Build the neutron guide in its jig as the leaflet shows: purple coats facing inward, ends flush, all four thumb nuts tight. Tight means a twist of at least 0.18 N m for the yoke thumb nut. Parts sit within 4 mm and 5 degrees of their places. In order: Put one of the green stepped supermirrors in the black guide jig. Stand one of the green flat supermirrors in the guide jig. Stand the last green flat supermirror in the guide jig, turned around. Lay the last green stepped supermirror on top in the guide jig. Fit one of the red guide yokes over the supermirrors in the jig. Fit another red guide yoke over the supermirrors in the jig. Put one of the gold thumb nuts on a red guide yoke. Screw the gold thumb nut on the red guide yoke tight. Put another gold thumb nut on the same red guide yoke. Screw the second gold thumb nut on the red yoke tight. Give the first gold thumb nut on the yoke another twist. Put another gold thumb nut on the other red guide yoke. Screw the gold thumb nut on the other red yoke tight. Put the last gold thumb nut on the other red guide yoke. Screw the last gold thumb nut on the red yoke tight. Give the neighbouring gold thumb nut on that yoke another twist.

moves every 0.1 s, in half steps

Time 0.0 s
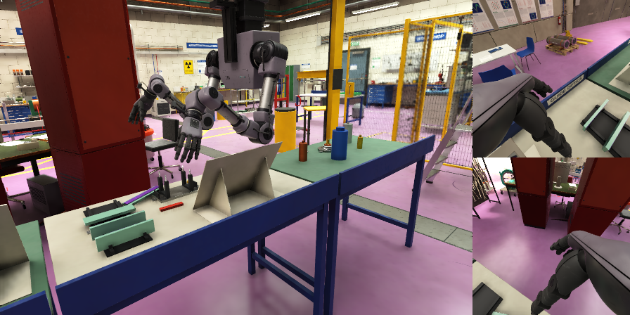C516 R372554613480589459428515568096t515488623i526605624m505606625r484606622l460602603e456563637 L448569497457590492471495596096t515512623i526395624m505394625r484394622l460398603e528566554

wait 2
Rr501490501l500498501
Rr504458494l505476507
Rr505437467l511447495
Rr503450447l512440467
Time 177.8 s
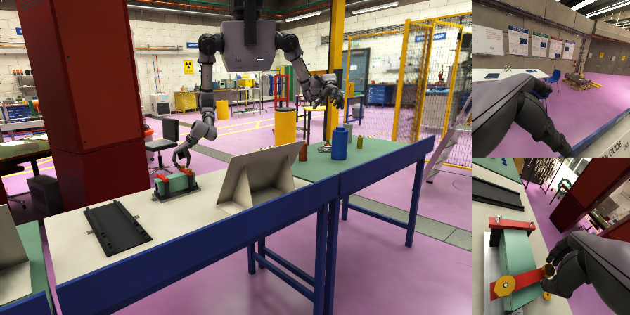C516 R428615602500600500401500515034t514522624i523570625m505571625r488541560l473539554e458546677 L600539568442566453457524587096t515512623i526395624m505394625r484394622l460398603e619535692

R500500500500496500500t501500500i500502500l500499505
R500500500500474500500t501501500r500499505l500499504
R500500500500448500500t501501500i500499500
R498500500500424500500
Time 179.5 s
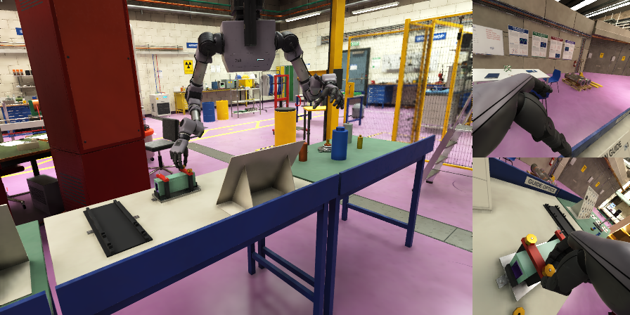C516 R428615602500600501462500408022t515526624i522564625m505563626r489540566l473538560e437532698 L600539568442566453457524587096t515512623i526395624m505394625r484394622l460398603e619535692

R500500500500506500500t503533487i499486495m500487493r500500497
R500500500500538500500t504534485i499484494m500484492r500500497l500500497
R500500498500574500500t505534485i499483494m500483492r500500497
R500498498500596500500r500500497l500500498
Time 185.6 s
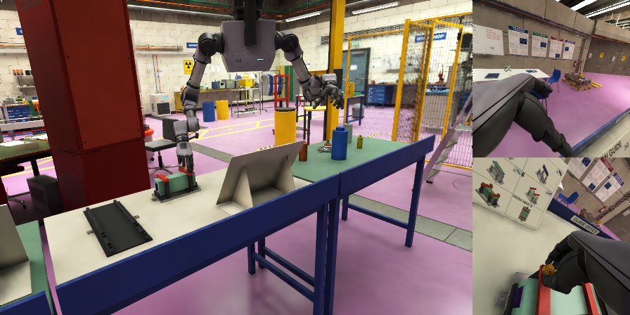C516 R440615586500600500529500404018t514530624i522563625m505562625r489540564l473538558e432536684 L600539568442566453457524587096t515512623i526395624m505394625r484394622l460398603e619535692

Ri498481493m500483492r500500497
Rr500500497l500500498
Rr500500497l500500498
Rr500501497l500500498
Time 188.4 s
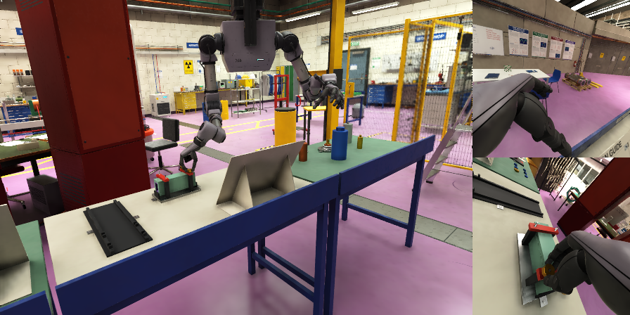C516 R440615586499600500400499506017t511530624i522561625m505561625r488543556l472540551e469548665 L600539568442566452457524587096t515512623i526395624m505394625r484394622l460398603e619535692

R500500498
hold
R500500498500508500500t516537483
R500500498500538500500
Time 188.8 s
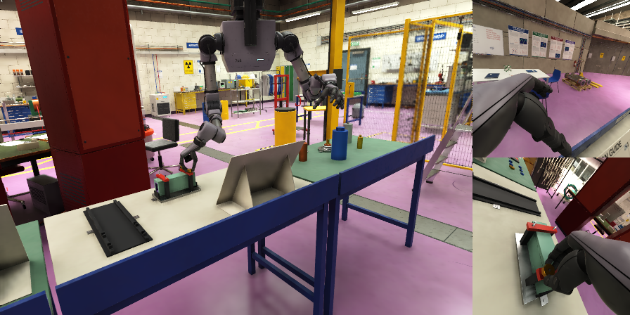C516 R440615586500600500400500509017t511530624i522562625m505561625r488543556l472540551e469548664 L600539568442566453457524587096t515512623i526395624m505394625r484394622l460398603e619535692

R500500498500570500500
R498500494500586500500t516537483i498480492m500488494
R496498490500586500500t507535484i498481492m500489494
R492496486500556502500
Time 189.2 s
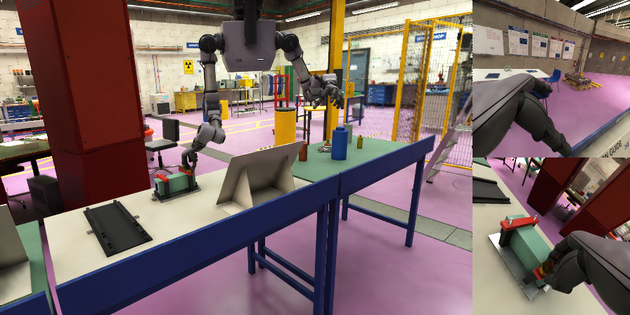C516 R441615588501600500418500557009t511534623i522564626m505550620r488543556l472540551e468548652 L601539568442566453457524587096t515512623i526395624m505394625r484394622l460398603e619535692

R490496488500526502500
hold
Rt512527488
Rt509520492i499485495m500497498
Rt503507498i500495499m500499500
Rt500499500i500501500m500501500
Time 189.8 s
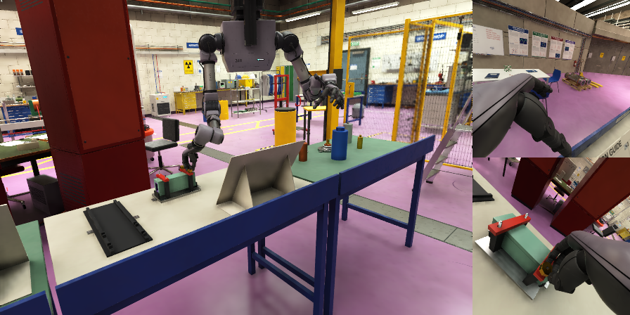C516 R441615588500600501425499566005t506537621i522564626m505550620r488543556l472540551e468548648 L601539568442566453457524587096t515512623i526395624m505394625r484394622l460398603e619535692

hold
Rt501499500m500501500
Ri500500499m500501500
Rt501497500i500502500m500504501
Rt504491501i501507500m500513503r500499503l500499502
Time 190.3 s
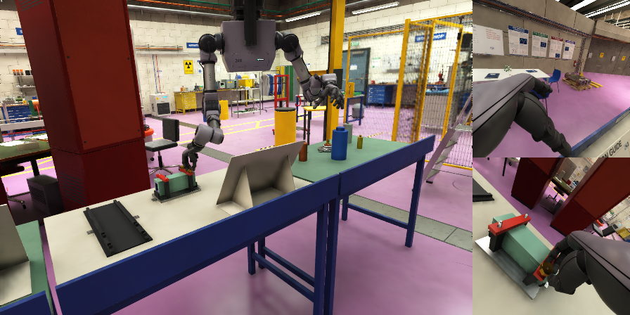C516 R441615588500600501425499566010t506535622i522566625m505552620r488543556l472540551e467548648 L601539568442566453457524587096t515512623i526395624m505394625r484394622l460398603e619535692

Rt506488502i501508500m500519504r500498506l501498505
Rt508490502i500505500m500521505r500497507l501498506
Rt505496502i500499500m500518504r500498506l500499505
Rm500503501r500499504l500500504
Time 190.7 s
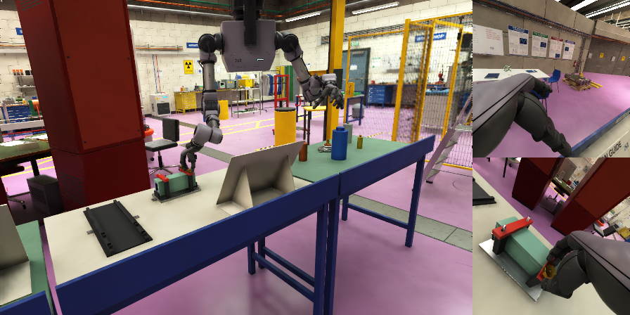C516 R439614586500600500425499566036t514523624i523573625m505574625r489540563l473538557e467548648 L600539568442566453457524587096t515512623i526395624m505394625r484394622l460398603e619535692

R502500502500498500500i500497500m500496500
R500498500500494500500
R500496500500488500500m500497500r500500501
R500492500500478500500
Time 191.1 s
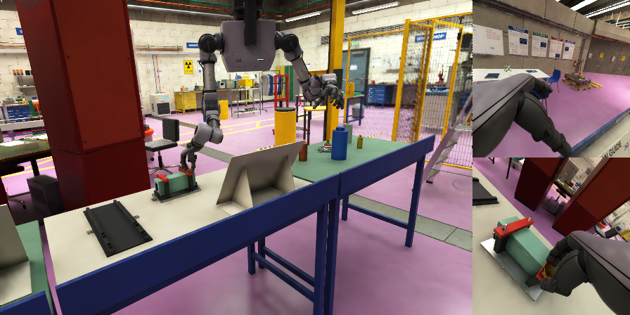C516 R440614586500600500422499563032t514523625i523570625m505571625r489540566l473538559e467548649 L600539568442566453457524587096t515512623i526395624m505394625r484394622l460398603e619535692

R500486502500472500500
R500470502500470500500
R500452504500472500500t501499500i500502500m500501500
R495438520500474500500t501497500i500504500m500503500
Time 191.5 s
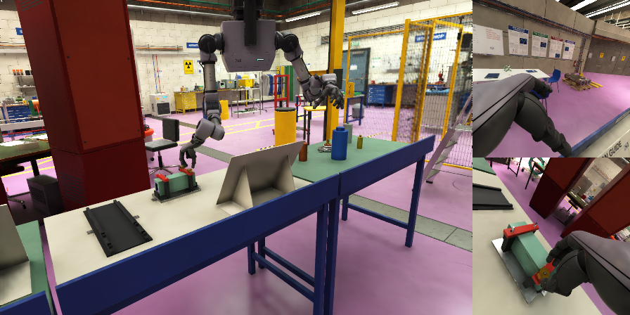C516 R440608586500600500411500546032t515523625i523570625m505570625r489540566l473538559e468548655 L600539568442566453457524587096t515512623i526395624m505394625r484394622l460398603e619535692

R489432542500472500500t500497500
R480448569500464500500
R475476583500458500500
R477518583500458500500
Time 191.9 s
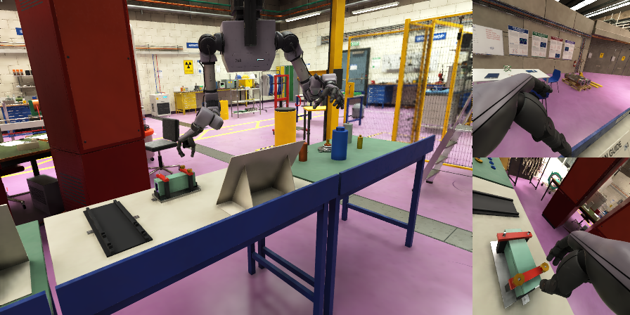C516 R436598598500600500403500523038t515520625i523574625m505573625r489540566l473538559e466547674 L600539568442566453457524587096t515512623i526395624m505394625r484394622l460398603e619535692

R480554573500464500500
R484580560500470500500
R484590554500474500500
R489586544498478500500
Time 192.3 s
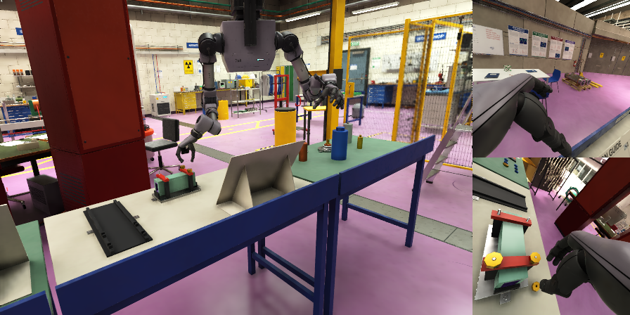C516 R433612611500600501400500500038t515520625i523574625m505573625r489540566l473538559e462542690 L600539568442566453457524587096t515512623i526395624m505394625r484394622l460398603e619535692

R489580542498480500500
R491560532500484500500
R493540522500488500500
R498520510
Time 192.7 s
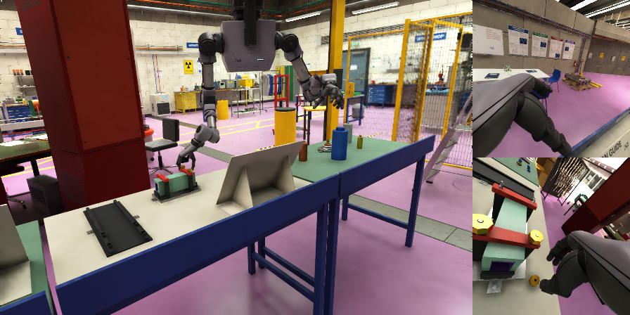C516 R431625618499600500401500488038t515520625i523574625m505573625r489540566l473538559e460540694 L600539568442566453457524587096t515512623i526395624m505394625r484394622l460398603e619535692

hold
hold
hold
R500514500500502500500
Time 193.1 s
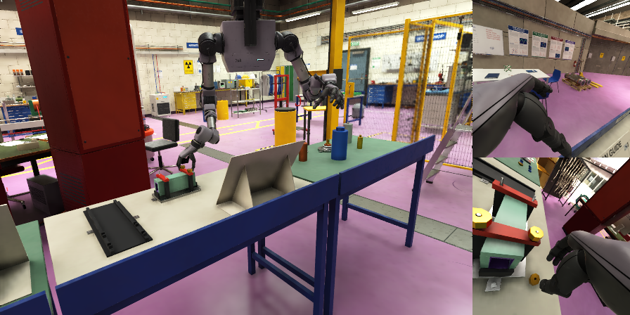C516 R431626619500600500401500488038t515520625i523574625m505573625r489540566l473538559e460540694 L600539568442566453457524587096t515512623i526395624m505394625r484394622l460398603e619535692

R502530498500504500500
R502546498500506498500
R504554498500506498500
R502550500500506500500
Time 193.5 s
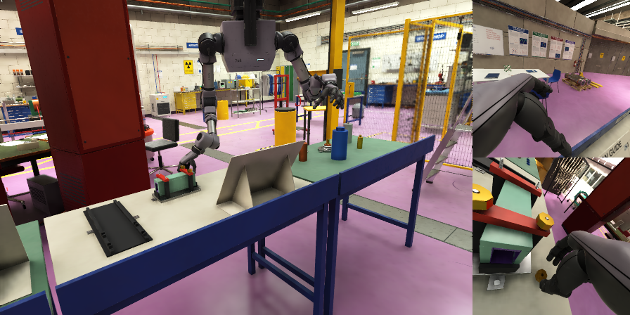C516 R431635618500600500400500492038t515520625i523574625m505573625r489540566l473538559e461542689 L600539568442566453457524587096t515512623i526395624m505394625r484394622l460398603e619535692

R502540500
R500530500
R500526500
R500514500
